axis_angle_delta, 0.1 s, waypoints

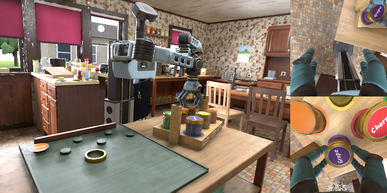R 460 -64 108, 1 0 -100, -67 -74 -1, 53, tips 20 -33 130, 19 36 131, -19 37 131, -19 -34 130. L 319 103 259, 0 0 -100, 0 -100 0, 112, tips 19 66 131, 19 -66 131, -19 -66 131, -19 66 131. Base. Camera 835 -1031 340, -56 81 -19, 81 58 5

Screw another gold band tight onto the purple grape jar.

right position: 0.0 0.0 -0.2; rotation: -0.21 -0.81 -0.55 0.1; gripper: 3.7; thumb: -0.1 1.8 -0.4; index: 0.0 -3.1 -0.8; middle: 0.0 -3.2 -0.8; ring: 0.0 2.9 -0.8
left position: 0.1 0.0 -0.1
base: 0.0 0.0 0.0
